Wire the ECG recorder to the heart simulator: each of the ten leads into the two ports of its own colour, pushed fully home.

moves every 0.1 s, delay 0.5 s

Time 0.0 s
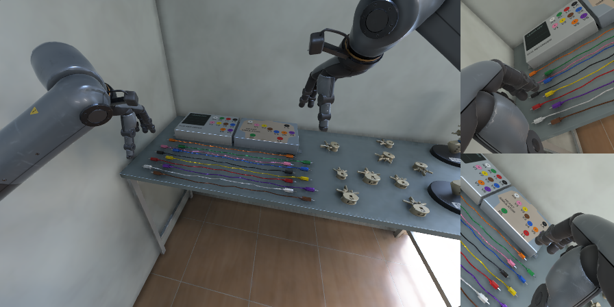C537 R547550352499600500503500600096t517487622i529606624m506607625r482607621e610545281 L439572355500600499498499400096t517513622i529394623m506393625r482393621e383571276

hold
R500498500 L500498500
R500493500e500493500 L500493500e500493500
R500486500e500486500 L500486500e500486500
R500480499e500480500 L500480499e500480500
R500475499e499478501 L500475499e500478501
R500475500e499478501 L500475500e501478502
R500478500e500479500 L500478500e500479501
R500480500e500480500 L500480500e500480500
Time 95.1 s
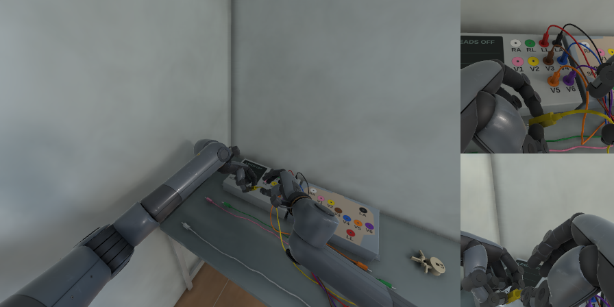C537 R528615356448568552541466585023t516527623i525567624m506567624r487540567e603612246 L517633366547571447457466416000t517466607i525443609m506455564r486457557e435601295

hold
hold
R499500500 L499500500t501492497
R499501500
R497506503499499503500
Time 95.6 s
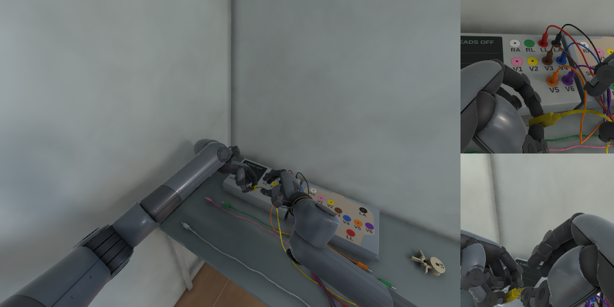C537 R528616356448568552541466585023t516527623i525567624m506567624r487540567e603611246 L517632365547571447457466416000t517466607i525443609m506455564r486457557e434601295

R494512506497499506500
R492515508497499506500 Li499510494
R491515509497499505500 Lt502492497i499509494
R489515508
R489514507t500503500i500498500m500497500 Lt502493497
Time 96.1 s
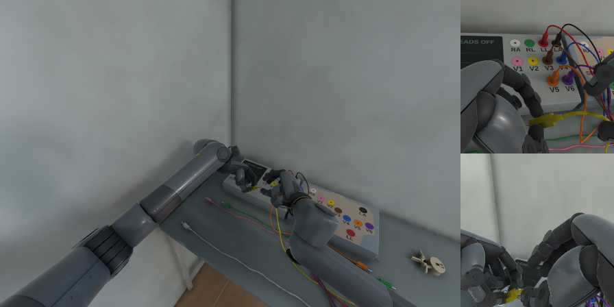C537 R527617357446567551541468585023t516527623i525567624m506567624r487540567e602612246 L517632365547571447457466416000t516466608i525443609m506455564r486457557e434601295

R491510505t500504500i500496500m500495500 L500500499
R495505503t500504500e496502503
Rt500504500i500496500m500495500e500499502
R500501500t500504500i500496500m500495500
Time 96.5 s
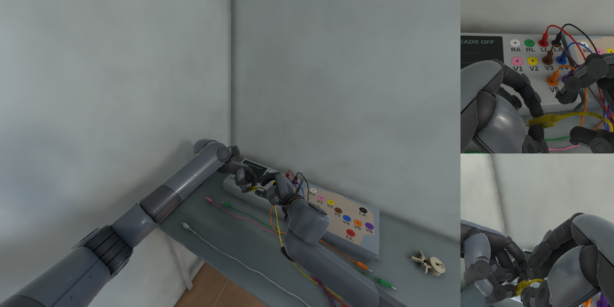C537 R523624361441565548542474587022t516528623i525567624m506567624r487540567e598615248 L517632365547571447457466416000t517466608i525443609m506455564r486457557e434601295

Rt500504500i500496500m500495500
R500500500t500504500i500496500m500497500
Rt501507498i500496499m500496498r500500499
Rt503521492i499489496m500490495r500500497
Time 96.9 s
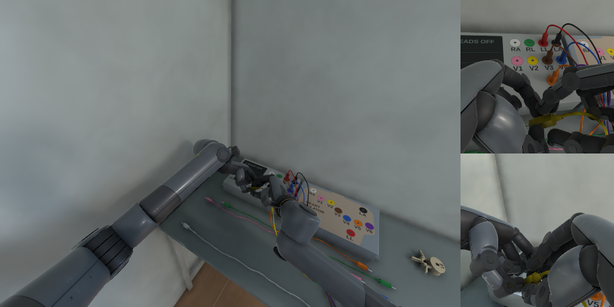C537 R521626362441565548542474587013t517532623i525563624m506561624r487540567e596617249 L517632365547571447457466416000t517466608i525443609m506455564r486457557e434601295

Rt504532485i499484493m500485492
Rt504529487i499485494r500500497 Lt501495498i500506496
R501499500r500500497 L500499500t500498500i500502499
R502498499t504529486i499485494m500486493r500500497 L501499499t500501500i500499500
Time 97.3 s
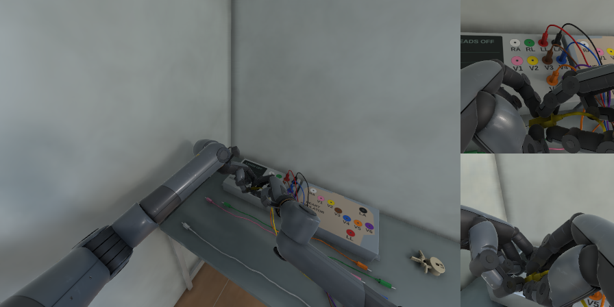C537 R521626362441565548542474587007t517535624i525559625m506557624r487540566e596617249 L517632365547571447457466416000t517466608i525443609m506455564r486457557e434601295

Rt505530485i499484494m500485493r500500497 L501499499t500502500i500499500
Rt505531484i499483493m500485492r500500497 Lt500503500i500498500
L499499501t500503500i500497500
Rm500484492r500501498 L497499502t500506500i501493500m500500502r500501502
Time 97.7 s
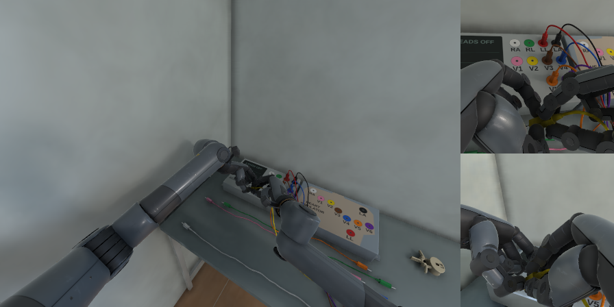C537 R521626362441565548542474587002t516538623i525558624m506555624r487540563e596616249 L517632365547571447457466416000t517466608i525443609m506455564r486457557e434601295

L494497505t500504500m500500506r500501505
L492496508m500502507r500501505
Ri499482493r500501499 L491495509m500501507r500501505
L491495508i500500499m500500505r500501505
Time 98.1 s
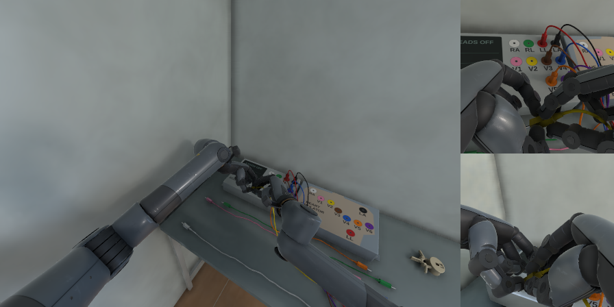C537 R521626362441565548542474587001t517539622i525558624m506555624r487540559e596616249 L517632365547571447457466416004t517469608i525441610m506455564r486457557e434601295

L494497505r500501504
Lm500499502
Lm500500501
Lm500500501r500500501
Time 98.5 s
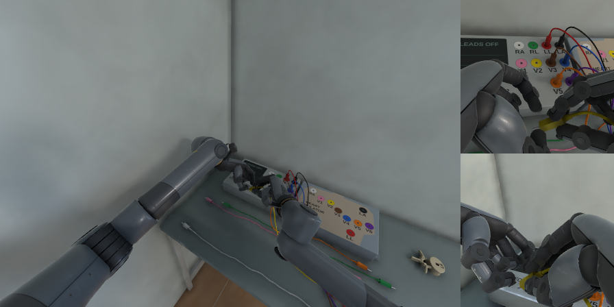C537 R521626362441565548542474587001t517539622i525558625m506555624r487542557e596616249 L514630368547571447457466416010t517473608i526435610m506457572r487459563e434600296

R502498501 L498500500
R508492505499500498500 L490504503501500501500t501495499i500504499m500500499r500500499
R515487510497501495500 L482507506503499503500t500499500i500501500m500500501r500501500
R518485516495501491500 L475510508506498506500t501494498i500505498m500500499r500500499
R518487521492501487500 L472511508509498509500t500502500i500499500m500500501r500500501
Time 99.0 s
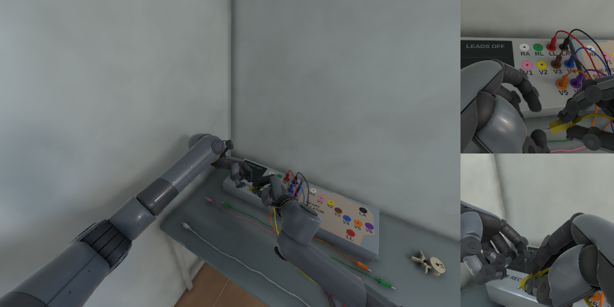C537 R521626362441565548542474587001t517539622i524558625m506555624r487542557e596616249 L513630369547571447457466416011t517473608i526435609m506456575r487460566e433599297

R515490522491502485500e509472537 L473511507511497511500t501497499i500504499m500500499r500500499
R513492521491502484500 L477509506511497511500t499502501i500498502m500500501r500500501
R512494519491501484500 L481508505511497511500
R511496518491501485500 L482508504511497511500i500497501
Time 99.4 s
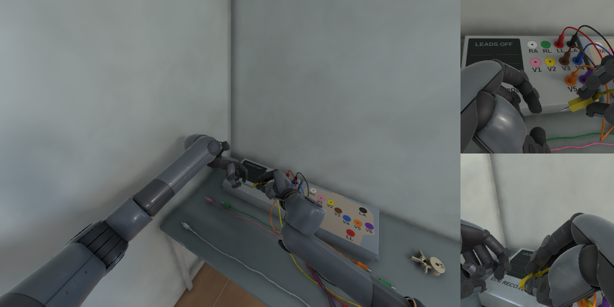C537 R528621367448573544540475588001t517539622i524558625m506555624r487542557e600611255 L504633372543577453461469413005t518469607i525439607m506456574r487460566e430599296

R511498518491502485500 L483509504510497511500t500501500
R510500519491502484500 L483510505510497511500
R510502520492502484500 L483509505511497511500
R510505521492501485500 L480511504511497511500
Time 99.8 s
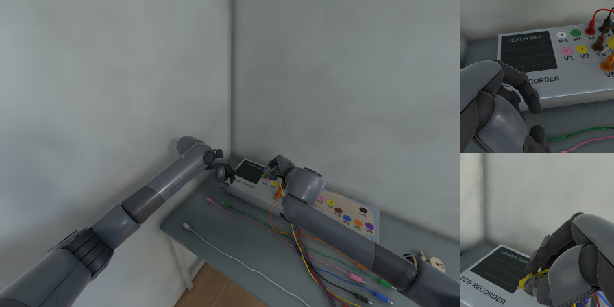C537 R533619375465587536537478590001t517539622i524558625m506555624r487542557e602600270 L495637375532589466468477408006t517470607i525438609m506456575r487460567e423601293

R512510522491501485500 L479513505511497511500
R512518523492502486500 L477515506510497511500e490501493
R511531521495501491500 L473521508508498509500
R510539517498500495500e487503507 L472524509506498506500
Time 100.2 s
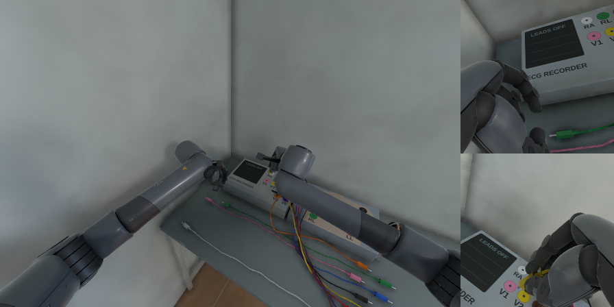C537 R539620384490597523534482592001t517539622i524558625m506555624r487542557e597593281 L486642378516598485477488403008t517471607i525436609m506456575r487460567e419602290

R506535509 L479523506503499503500
R503524503 L489518503
R502513500 L497509501
hold
